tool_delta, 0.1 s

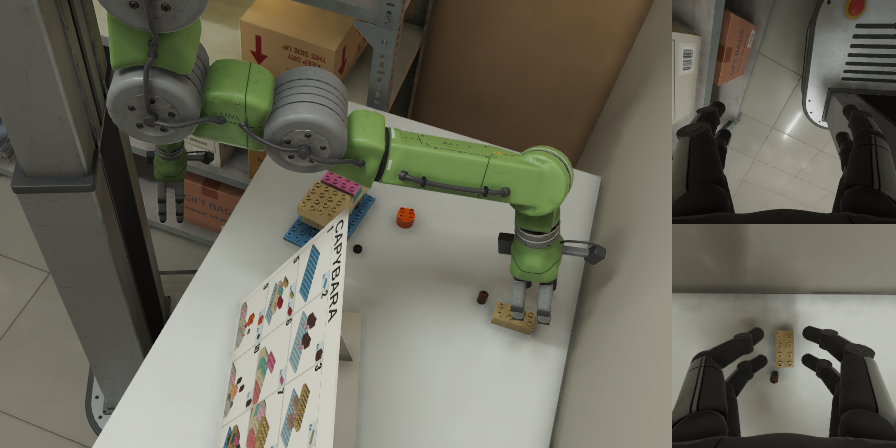R 361 937 600, 24 97 -9, -32 0 -95, 42, tips 18 -30 146, 18 29 146, -18 29 147, -18 -29 147. L -289 1290 1083, -9 99 12, 8 13 -99, 126, tips 18 74 147, 18 -74 147, -18 -74 147, -18 74 147. Base. Camera 1815, 5 79 61, 100 -6 0

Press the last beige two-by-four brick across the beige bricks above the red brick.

R494501524500500500499t500500500i500500501r500500500 L500500500 B500500500
